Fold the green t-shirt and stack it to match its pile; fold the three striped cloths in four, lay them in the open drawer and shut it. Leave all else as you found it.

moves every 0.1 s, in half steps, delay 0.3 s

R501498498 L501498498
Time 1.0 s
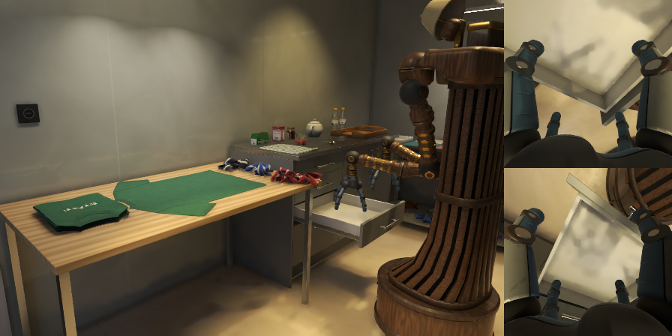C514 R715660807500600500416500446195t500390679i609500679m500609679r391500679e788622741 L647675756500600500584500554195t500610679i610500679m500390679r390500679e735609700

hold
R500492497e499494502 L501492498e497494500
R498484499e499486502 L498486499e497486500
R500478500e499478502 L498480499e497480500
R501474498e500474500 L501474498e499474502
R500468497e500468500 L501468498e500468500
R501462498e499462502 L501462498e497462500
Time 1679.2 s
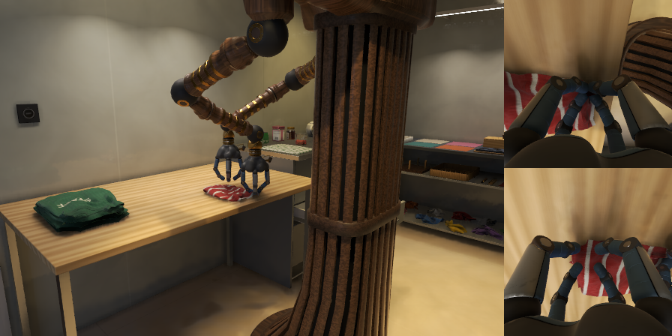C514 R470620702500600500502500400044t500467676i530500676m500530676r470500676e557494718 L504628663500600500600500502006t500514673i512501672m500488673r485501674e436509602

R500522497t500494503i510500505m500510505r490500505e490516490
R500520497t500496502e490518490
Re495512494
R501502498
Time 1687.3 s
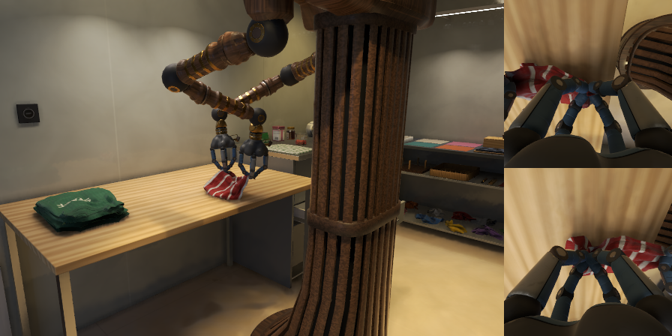C514 R466607695510599490501490400004t500490676i505502672m500513676r491499674e551489717 L500607661490599509599510502006t500514673i512501672m500488673r485501674e428495600

R486454488494502501500 L493454485498500506500
R485454487495502504500 L490454486498500506500
R486454485495500504500e494482501 L490454486497500505500
R488454486494500501500 L490454486497500505500
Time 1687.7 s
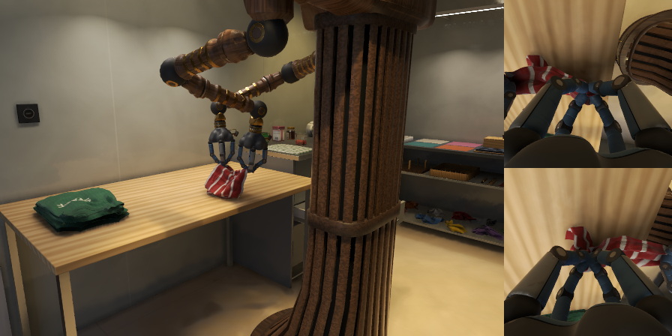C514 R464598692508599487501486401004t500490676i505502672m500513676r491499674e552485718 L498597658487599508599513502006t500514673i512501672m500488673r485501674e426489600

R488454486494500501500 L492456484497498505500e498466503
R488456486495500504500 L492456487497498505500
R489456487495500504500 L495456487495500507500
R493458490495500504500 L495458489495500507500
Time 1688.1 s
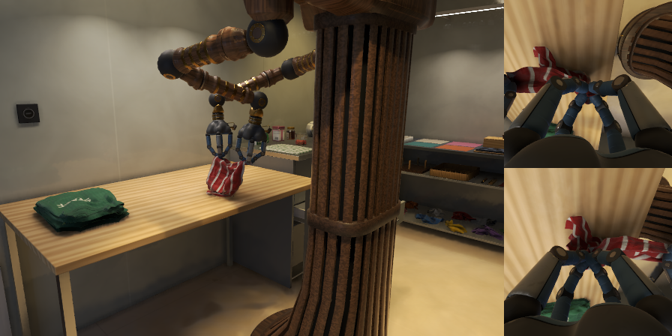C514 R460587690506598483501483402004t500490676i504502672m500513676r491499674e552480719 L496587655483598506598517502006t500514673i512501672m500488673r485501674e425482600

R494458491494502505500e507486505 L494460491494500505500
R494458491494502505500e505488503 L494460491494498505500e501470506
R494460491495500504500e503494502 L493460490494498505500e504468505
R493460490495500504500e503492502 L494460491494500505500e503472502
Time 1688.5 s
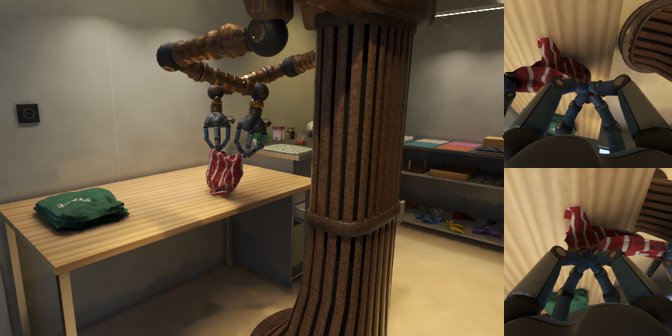C514 R458578687503598479501479402004t500490676i504502672m500513676r491499674e553477720 L494578652479598504598521502006t500514673i512501672m500488673r485501674e424475601

R493458490494500505500 L494460491495500507500e500474503
R493458493494500505500e503496502 L495460489495498507500e502472504
R494458491495500504500e508496503 L495458489494498505500e502472504
R495460489495502504500m500463470e505494503 L495460489494500505500e500474503
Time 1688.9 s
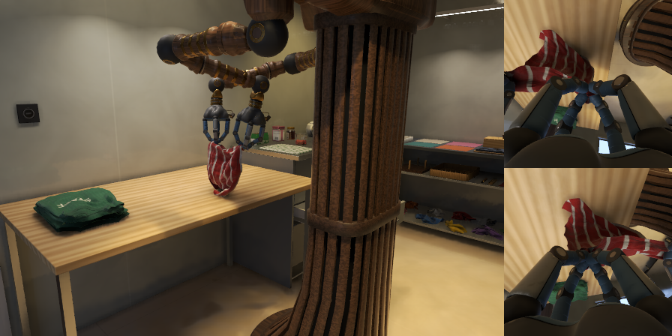C514 R456569685500597475501475403004t500490676i505502672m500513676r491499674e556474721 L492569651475597499597525501006t500514673i512501672m500488673r485501674e425468602

R495458494495502507500 L495458494495500507500e505474503
R496458495494500505500 L499458494494498505500e509474509
R501456496493500507500 L501456496493498507500
R500456497493500507500 L500458497493500507500
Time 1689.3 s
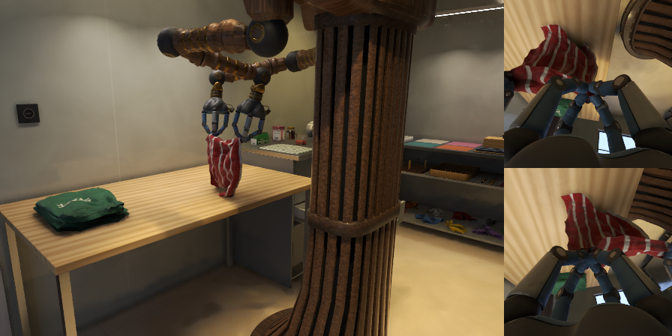C514 R455561684497596471502471404004t500490676i505502672m500513676r491499674e558471723 L491561649472596496596528501006t500513673i512501672m500488673r485500674e425461603

R501462496494500505500 L501462496493500507500
R498458496494502505500 L498458496494498508500
R499458494493502507500 L498458496494498508500
R499460494494500505500 L498460496494500505500e513474506
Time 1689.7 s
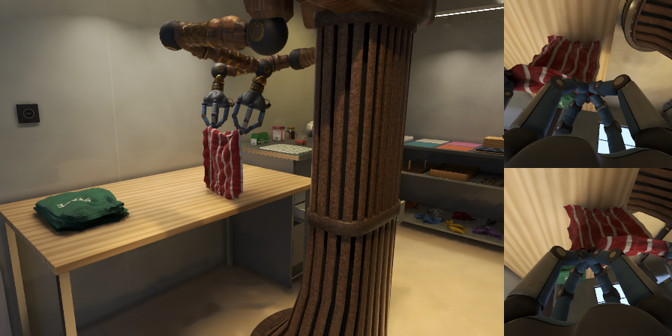C514 R454552683491594467503467406004t500490676i505502672m500513676r491499674e562469724 L490552648467594491594533500005t500513673i512501672m500488673r485500674e427455605

R501476496496500502500e500498500 L501476496
Re494498498 L501492496
R498498496 L500498497499498502500
hold
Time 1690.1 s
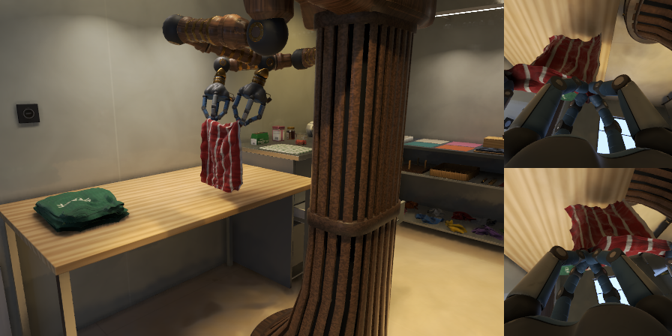C514 R453542683487592462504462408004t500490676i504502672m500513676r491499674e566468725 L489541648462592486592538499005t500513673i510502672m500488673r485500674e430449607

L500500497500500500500
hold
L501498496
hold
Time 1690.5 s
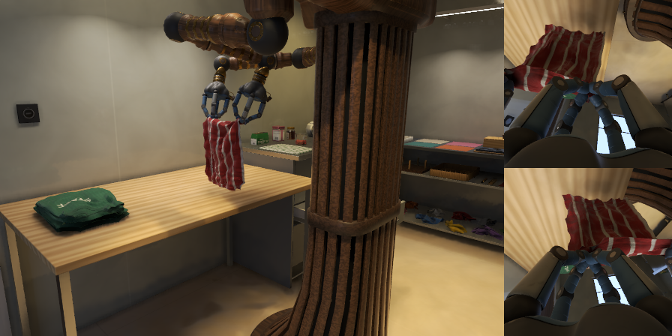C514 R453541683486591461504461408004t500490676i505502672m500513676r491499674e566468725 L489540648462591485592539499005t500513673i509503671m500488673r485500674e431448607

hold
hold
hold
hold
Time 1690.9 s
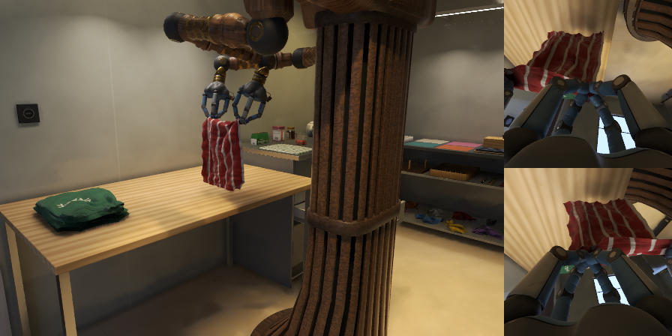C514 R453541683486591461504461408004t500490676i505502672m500513676r491499674e566468725 L489540648462591485592539499005t500513673i509503671m500488673r485500674e431448607

hold
hold
hold
hold
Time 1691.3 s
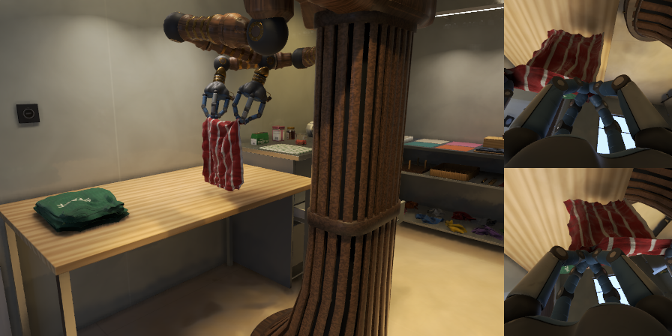C514 R453541683486591461504461408004t500490676i505502672m500513676r491499674e566468725 L489540648462591485592539499005t500513673i509503671m500488673r485500674e431448607

hold
hold
hold
hold
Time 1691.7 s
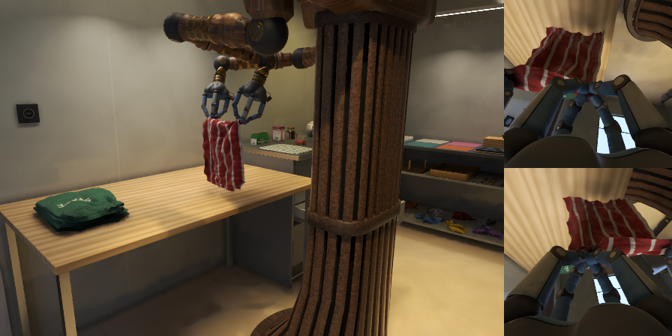C514 R453541683486591461504461408004t500490676i505502672m500513676r491499674e566468725 L489540648462591485592539499005t500513673i509503671m500488673r485500674e431448607

hold
hold
hold
hold
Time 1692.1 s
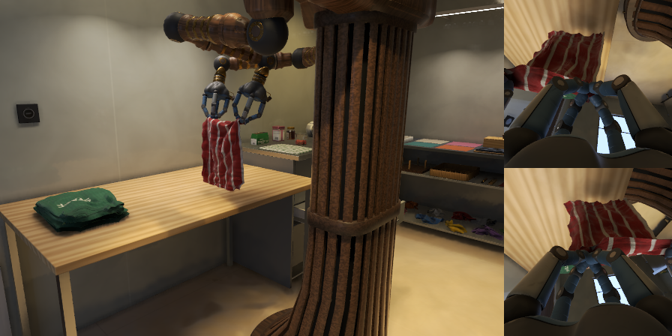C514 R453541683486591461504461408004t500490676i505502672m500513676r491499674e566468725 L489540648462591485592539499005t500513673i509503671m500488673r485500674e431448607

hold
hold
hold
R516498509504500498500 L515504510505500496500
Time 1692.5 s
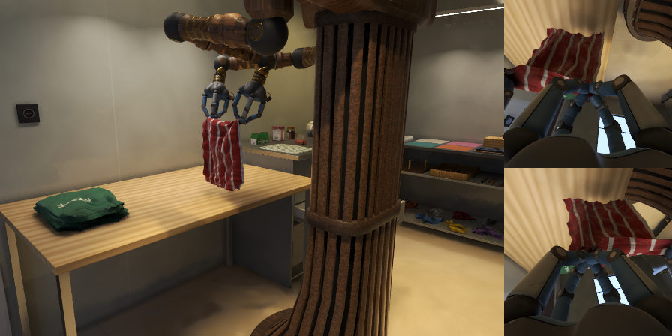C514 R453541683486591461504461408004t500490676i505502672m500513676r491499674e566468725 L489540648462591485592539499005t500513673i509503671m500488673r485500674e431448607

R529500521509498494500 L528508522507502493500
R536500525509498491500 L534508524509502491500
R534500524509500491500e506480502 L534508524510500490500
R533500526510500490500e504474501 L533510526511500491500
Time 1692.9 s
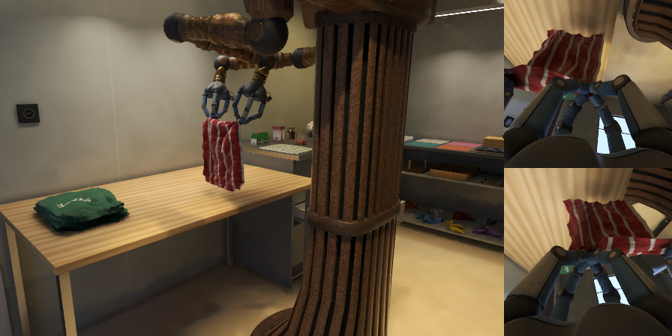C514 R454541684487592462504462407004t500490676i505502672m500513676r491499674e567467726 L491541649463592486593537499005t500513673i509503671m500488673r485500674e431449608

R531500525510498490500 L531510525510502493500
R533500523509498491500 L533510523509502491500e504516508
R533498523509498491500 L531508525510502490500e507510507
R534500524510498490500 L531510525510502490500
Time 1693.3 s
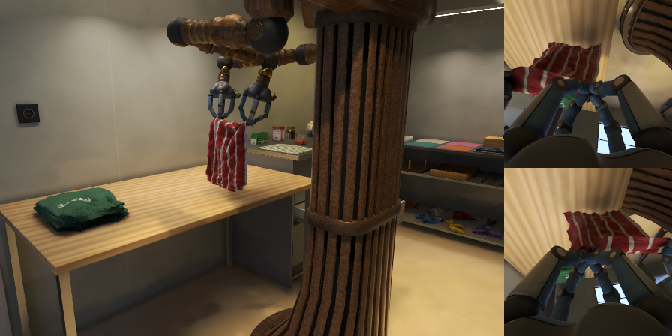C514 R462541691493595469502469405004t500490676i505502672m500513676r491499674e570462726 L498543656469595493595531501005t500513673i509503671m500488673r485500674e433453610

R531502522510500490500 L529512521510502490500
R516508512510500490500 L516516512511500491500
R503516500509498491500 L503522500510500493500
R497518493510498493500e467492491 L497524493509502491500
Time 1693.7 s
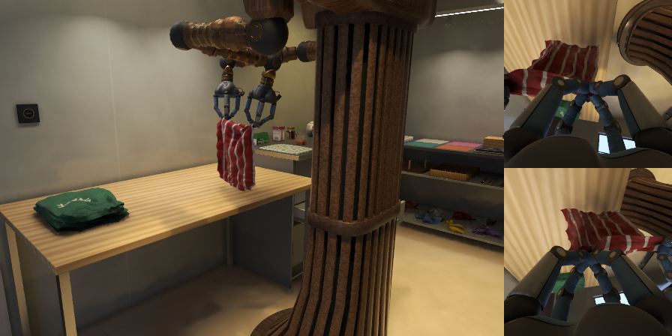C514 R469542696499597474502474403004t500490676i505502672m500513676r491499674e572459727 L505546662474597499597526501005t500513673i509503671m500488673r485500674e435456613

R497518493511498491500 L497524493510502490500
R497518493509498491500 L497524493510502490500
R497520493507500493500 L497524493509500491500e477520477
R493520490506500495500 L494520491
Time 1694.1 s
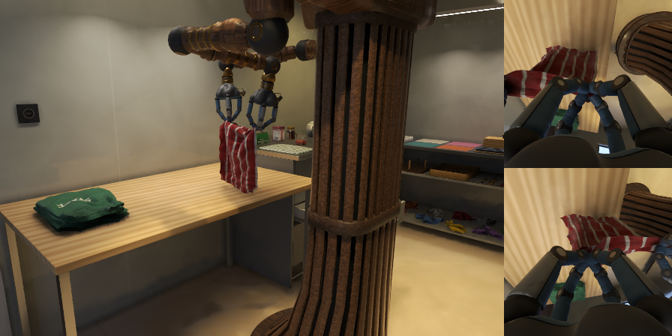C514 R472545699507598482501482402004t500490676i505502672m500513676r491499674e569456726 L508551665481598506598518502005t500513673i509503671m500488673r485500674e432461611

R489518485 L490518486
R485518480 L487518481
R482518480 L487516481
R483518478 L486516482
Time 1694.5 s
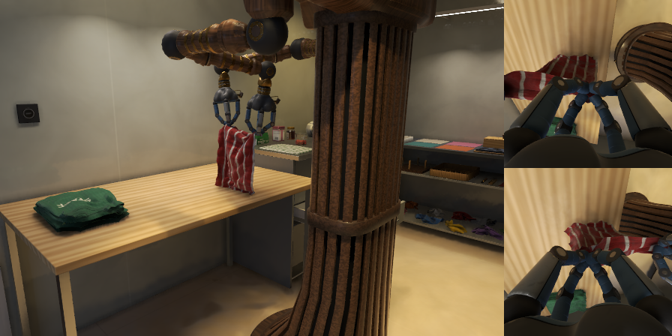C514 R471550698512598488500488401004t500490676i505502672m500513676r491499674e563456724 L507556664487598511599513503005t500513673i509503671m500488673r485500674e428465606

R485516480 L486518482
R484516481 L486518482
R484518481e475514490 L487516484e484504481
R486518482e477514491 L487516484
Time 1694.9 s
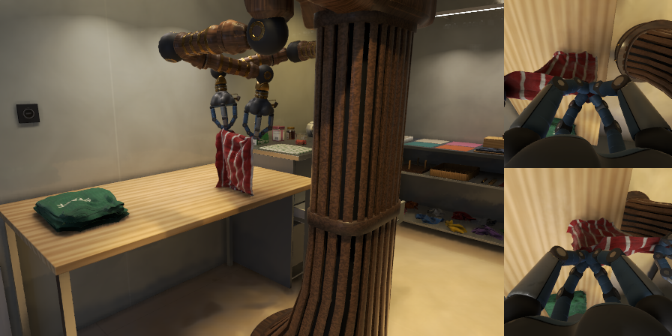C514 R468554695513598488500488401004t500490676i505502672m500513676r491499674e558460723 L504560661487598512599513503005t500513673i509503671m500488673r485500674e425467603

R486518482499500502500e477518491 L486518482
R482520477e475518490 L485518480
R481520474499500502500 L483518478499500502500
R479518475498500503500 L479520478
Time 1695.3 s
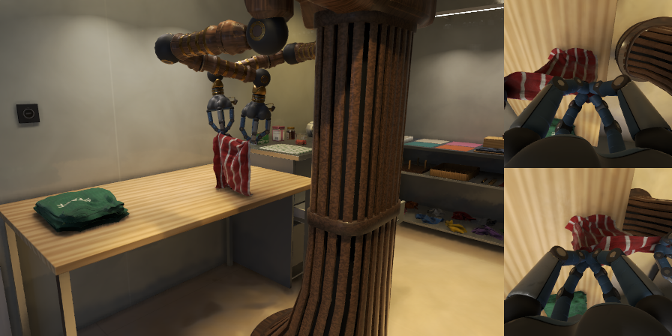C514 R464559691513598488500488401004t500490676i505502672m500513676r491499674e554462721 L501565657487598512599513503005t500513673i509503671m500488673r485500674e423469600

R479520475 L480522476499500502500
R480522476499500504500 L482520477498500503500
R480522476 L482520477
R480520476498502503500e473518486 L483520478499500502500e492500487
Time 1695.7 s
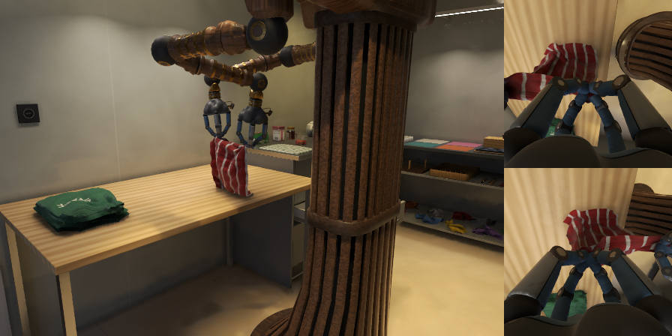C514 R460563687512598487501487401004t500490676i505502672m500513676r491499674e550466719 L497569654486598511599513502005t500513673i509503671m500488673r485500674e420471596

R480520476 L481520479498500503500e490502486
R480520476498500503500 L481518479e490506483
R479522475498500503500 L483520478497500500500
R480522476 L482520477496500502500
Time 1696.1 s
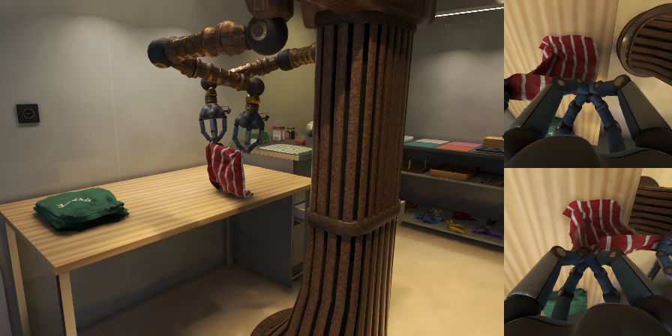C514 R455569681510598485500485401004t500490676i505502672m500513676r491499674e545470717 L492574648485598510599515502005t500513673i509503671m500488673r485500674e418472592

R482518477498500503500 L483518478
R490510486 L492510487
hold
R503498500 L503498500
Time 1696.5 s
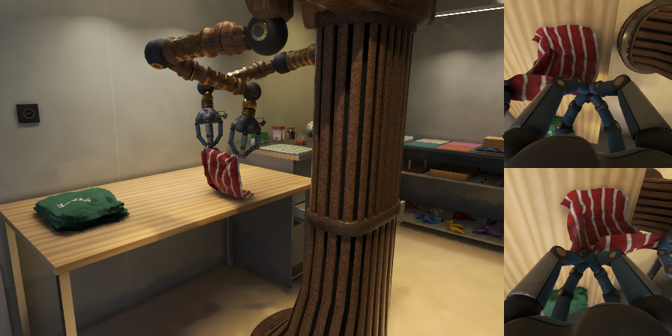C514 R450574676508598483500483401004t500490676i505502672m500513676r491499674e541474714 L488579644483598507599517502005t500513673i509503671m500488673r485500674e416474589

hold
hold
hold
hold
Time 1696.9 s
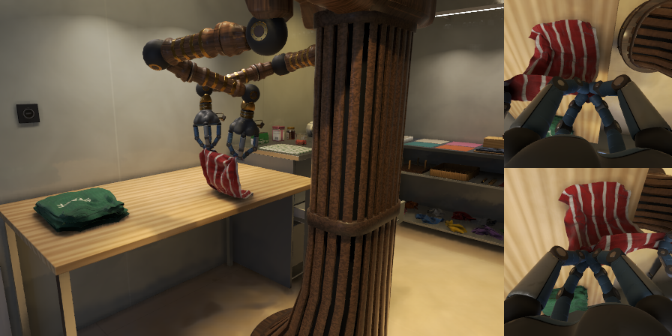C514 R448576674507598483501482402004t500490676i504502672m500513676r491499674e540476713 L487581642483598507599517502005t500513673i509503671m500488673r485500674e415475588

hold
hold
hold
R501498498
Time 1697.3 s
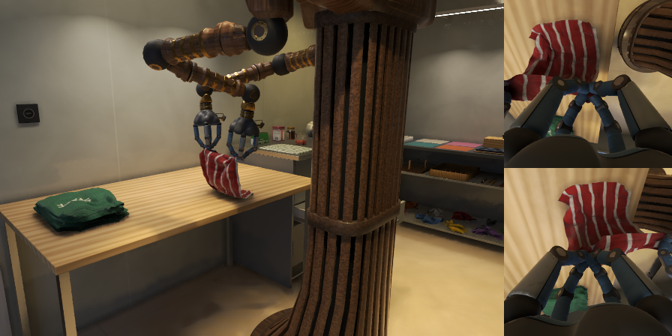C514 R448576675507598483501482402004t500490676i504502672m500513676r491499674e540476713 L486581642483598507599517502005t500513673i509503671m500488673r485500674e416475588

hold
R494506491 L496506492
R484518481 L486516482499500502500
R479524475 L480522476e491506481
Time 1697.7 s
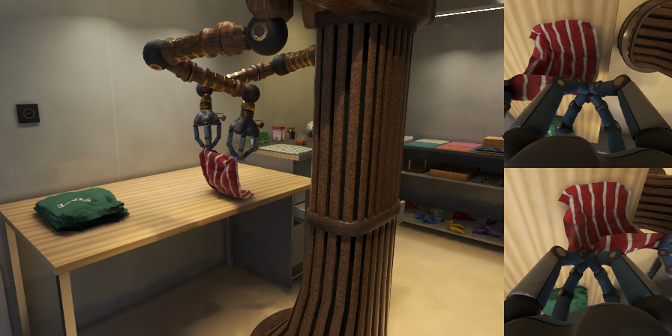C514 R448576675507598483501482402004t500490676i504502672m500513676r491499674e540476713 L487580642483598507599517502005t500513673i509503671m500488673r485500674e416475588

R476524471 L477524474e491504479
R478526472499500502500 L477524474e487522466
R477526474 L480524476499500502500e484544457
R477524474 L480524476e487542459
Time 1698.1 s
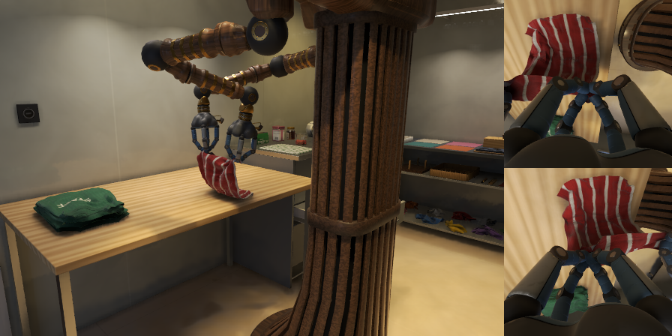C514 R446578672507598482501482402004t500490676i504502672m500513676r491499674e536479711 L484583640482598506598518502005t500513673i509503671m500488673r485500674e414476585

R478524472499500502500 L480522476
R479524475e474520474 L480522476499500502500e490524466
R479526475e474518474 L480524476e494542454
R480526473498502503500e475522473 L480524476499498502500e492540455
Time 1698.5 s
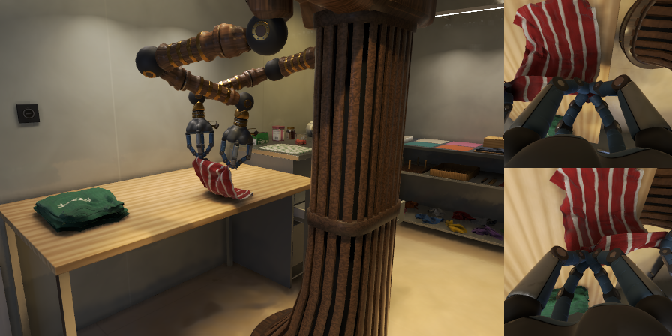C514 R439585666507598482501482402004t500490676i504502672m500513676r491499674e530483705 L478590634482598506598518502005t500513673i509503671m500488673r485500674e411483577

R479524475 L480524476
R479522475500500503500 L482522477e494520464
R479522475 L480520476e494536449
R479522475 L480520476e494532449
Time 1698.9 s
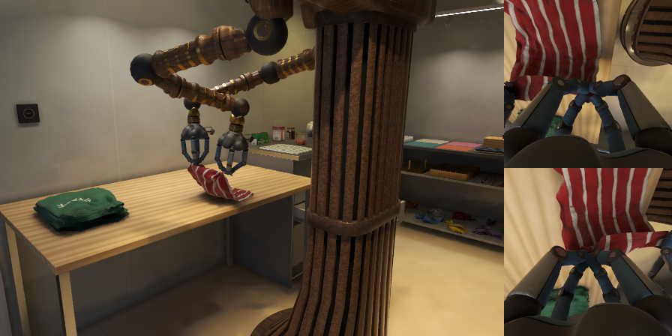C514 R434591660506598480500480402004t500490676i504502672m500513676r491499674e525487700 L473595629481598505598519502005t500513673i509503671m500488673r485500674e409490568

R479520475 L480520476e497516463
R479520475 L480518476
R480522476 L480520476
R480522476 L479520478
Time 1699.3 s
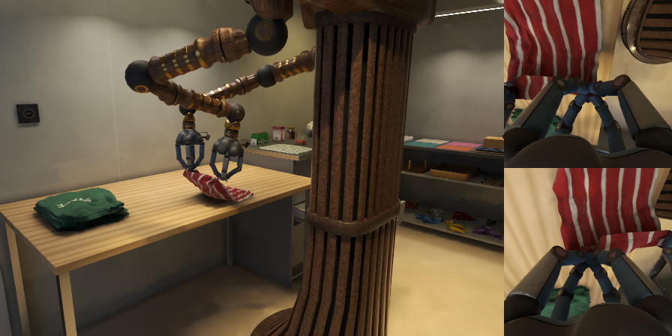C514 R429596655505598480501480402004t500490676i504502672m500513676r491499674e519491694 L469600624481598505598519502005t500513673i509503671m500488673r485500674e408496558

R479520475 L482518477
R479520475 L482518477e497508466
R479520475 L480520476e504526453
R479520475 L480520476e504528449
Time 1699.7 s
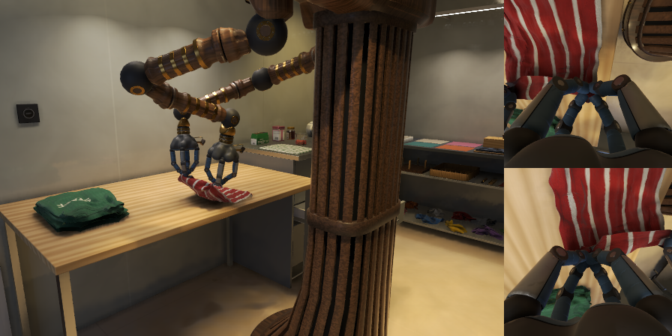C514 R423602649505598480501480402004t500490676i504502672m500513676r491499674e514495686 L463605618481598505598519502005t500513673i509503671m500488673r485500674e407497550

R480522476 L480518476
R487516484 L486512482
R497504493
L503500500
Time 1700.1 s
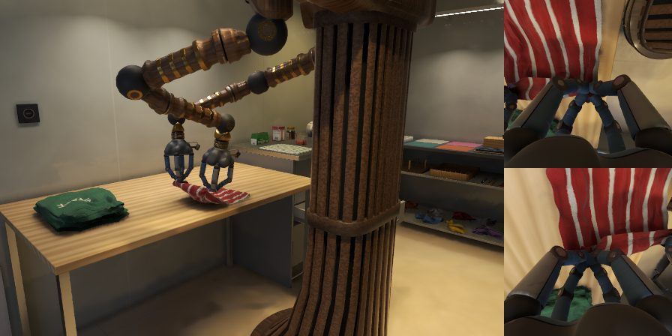C514 R417607643505598480501480402004t500490676i504502672m500513676r491499674e509499677 L458610613481598505598519502005t500513673i509503671m500488673r485500674e407501540

hold
hold
L503498500
hold
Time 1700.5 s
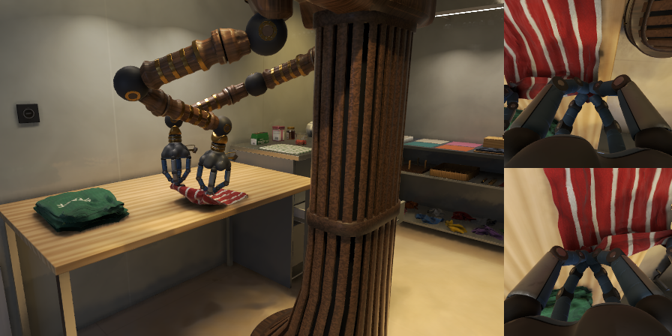C514 R415610641505598480501480402004t500490676i504502672m500513676r491499674e507501674 L456611611481598505598519502005t500513673i509503671m500488673r485500674e406501537

R503496500 L504498501
hold
hold
hold
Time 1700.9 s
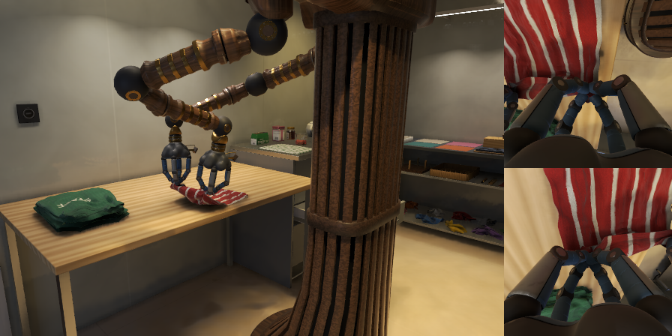C514 R415610641505598480501480402004t500490676i504502672m500513676r491499674e507501674 L456612611480598505598519502005t500513673i509503671m500488673r485500674e407501537

hold
R511492508503500495500 L510492510505502496500
R520486517509498491500 L519486518509502491500
R522484521511498491500e487482491 L522484518510500490500
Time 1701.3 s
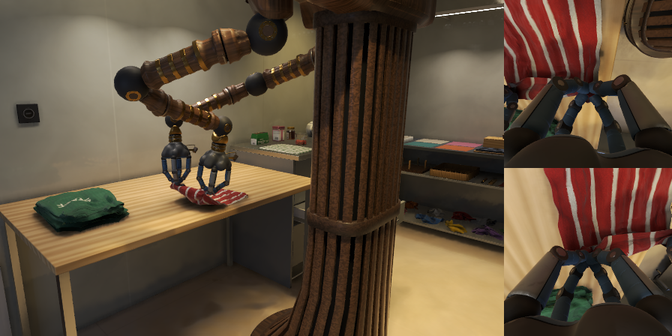C514 R415609641505598480501480402004t500490676i504502672m500513676r491499674e507501674 L456611611480598505598519502005t500513673i509503671m500488673r485500674e407501537

R525486520513498489500e486482488 L523486519511502491500
R523486519511498488500e487488484 L522486521511502491500
R522486521510500490500 L522486521511502488500
R525490523509500491500 L524490522510502490500
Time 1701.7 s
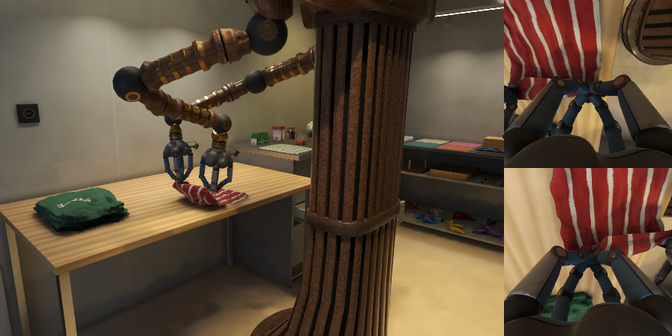C514 R419607645511599487501487401004t500490676i504502672m500513676r491499674e506498674 L460609615486598511599513502005t500513673i509503671m500488673r485500674e407501535

R529496525509498491500 L525494520509500491500e502506497
R531498529509498491500 L525496523509500491500
R530496526509500491500 L525496523510502493500
R530496526509500491500 L524496522509502494500
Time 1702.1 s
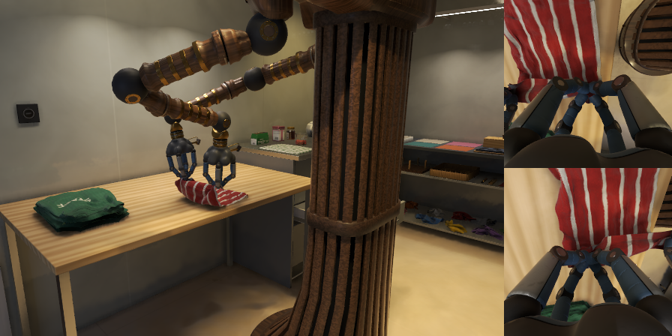C514 R424605650518598494501494400004t500490676i504502672m500513676r491499674e506495674 L465607620494598519600506502005t500513673i509503671m500488673r485500674e407503532

R529496525509498491500e500496497 L524496522507500493500
R530498526509498491500e500494497 L524498522509500491500
R530498526507500493500e496498499 L524498522509502491500
R529504525505500493500 L522502518506502495500
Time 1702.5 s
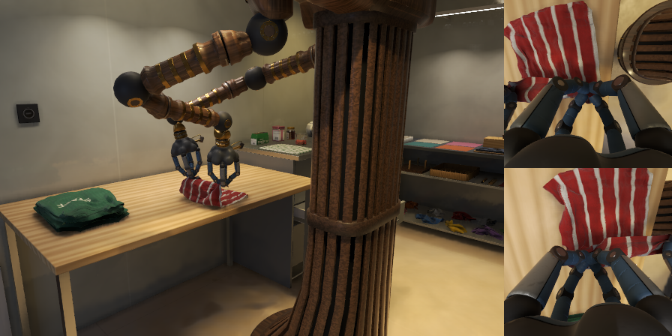C514 R430605657525597501501501400004t500490676i504502672m500513676r491499674e507494677 L470606626500597525600500501005t500513673i509503671m500488673r485500674e408506531

R529506525503500495500 L520506514505500496500
R529508525503500495500 L517508514505500496500e505510506
R529510525504498498500 L515508513504500498500
R527510524504498498500 L515508513504500498500
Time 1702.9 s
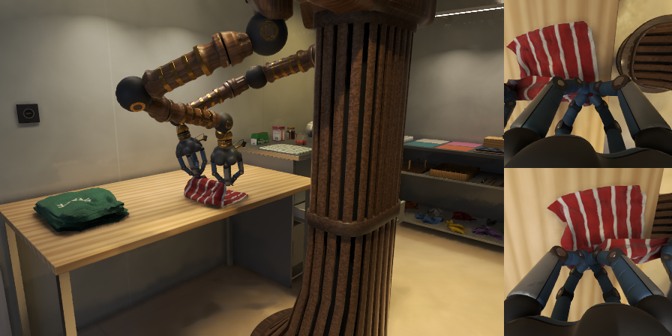C514 R436605662529596505502505400004t500490676i505502672m500513676r491499674e508492679 L474606630505596529600495500005t500513673i509503671m500488673r485500674e409509531

R527510524502500497500t500499503i507498507m500505503r492501505 L518508513503500495500
R527510524502500497500 L518508513
R525508523502500497500t500500502 L514506512504500498500
R517504514t500505500i501499503e498500499 L510504507
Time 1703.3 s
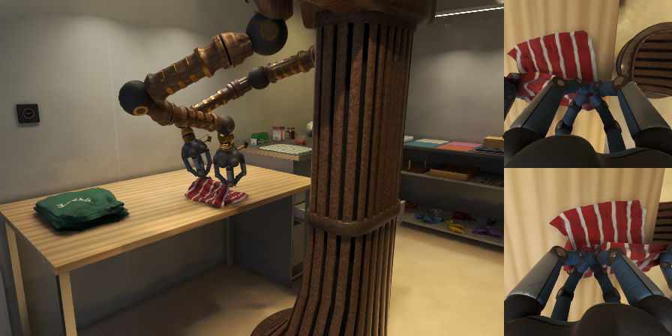C514 R442608669532594508503508400004t500490676i505502672m500513676r491500674e510493682 L478609634507594532600492500005t500513673i509503671m500488673r485500674e411512532

Rt500506499i498499501e493498493
Rt500507499i497499501 L503498500
R504498498t500505497i497498498m500496498r504500498
Rt500506496i496498497m500494497r506500497
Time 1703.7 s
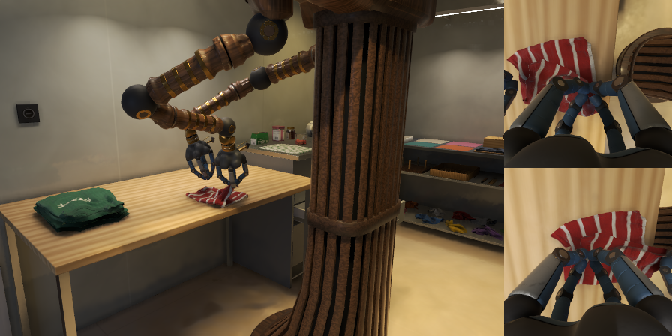C514 R446610673534594509503509400011t500487680i510501678m500518679r483500679e512493685 L480610636509594534600491500005t500513673i509503671m500488673r485500674e412515533

Rt500504498i497497500m500495500r505500500
R503498502t500497499i504497501r502500501 L503500502
R503500510498500506500i505498500 L504506508496500502500
R503502517497500510500 L504512515494500505500
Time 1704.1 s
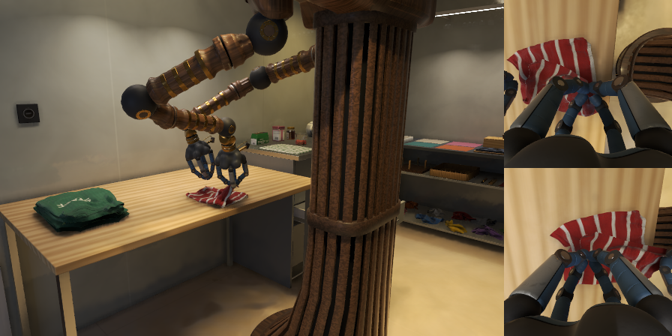C514 R446610672534594509503509400007t500490680i508503678m500517678r486501677e512493685 L480610636509594534600490500005t500513673i509503671m500488673r485500674e412515533

R504502525496500512500t500498499i505499500m500501499r497499500 L503514520492500504500
R504502525496500512500r497500500 L502514521492500504500
R503502524496500512500t500495500i506499501m500504500r495500500 L503514520493500507500
R501504523496500512500t500497500i503500500m500502500r497500500 L504516518493498507500
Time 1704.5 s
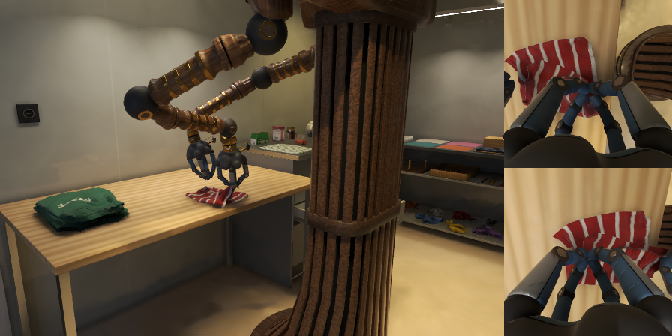C514 R446611675529595508502508400008t500486679i513501678m500514679r487500679e515493688 L480612638507595531600493500005t500513673i509503671m500488673r485500674e413516537

R501504523496500512500t500494500i506500500m500506500r494500500 L504516518492498504500
R502502521496500512500t500498500i502500500m500503500r497500500 L503514520492500504500
R504502522496500512500t500494500i507500500m500507500r493500500 L502514518494500505500e508496547
R504504522496500512500t500498500i503500500m500503500r497500500 L503514520494500505500e509498546
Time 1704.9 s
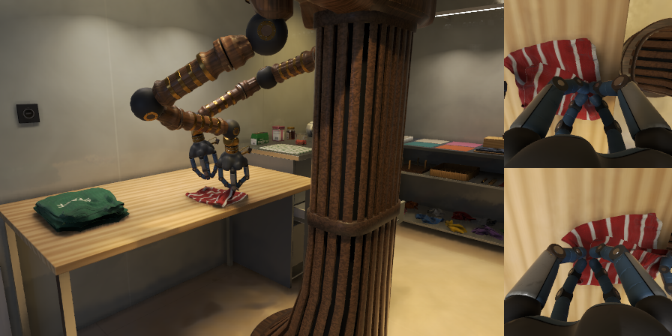C514 R445612681520598505502505400015t500482679i517500679m500517679r483500679e521492694 L480616642503597525600496501005t500513673i509503671m500488673r485500674e415518546

R503510520496500509500t500495500i505500500m500505500r495500500 L504516518493500507500
R504516515497500508500 L507516515493500507500
R504518515499500509500i503500500e511510505 L507516515494500505500
R505518513499500509500t500498500m500502500r498500500 L505518513495498507500
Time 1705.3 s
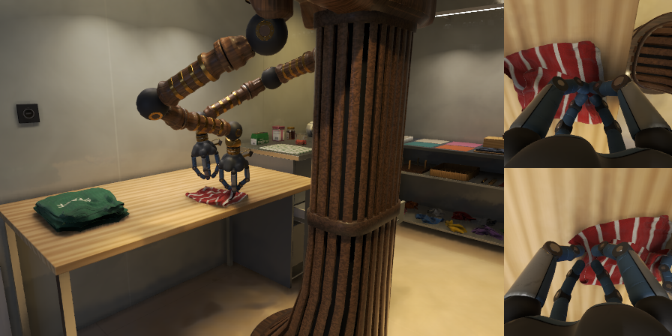C514 R445613686512599503502502400026t500477679i522500679m500523678r477500678e527493700 L480620646499598519600500501005t500513673i509503671m500488673r485500674e417518556

R504516512499500509500t500499500 L505518513495498507500
R504518512499500509500t500499500i502500500 L505516513493500507500
R502516514499500509500i501500500 L504516515493500507500
R502516514500500507500 L505516513495500507500
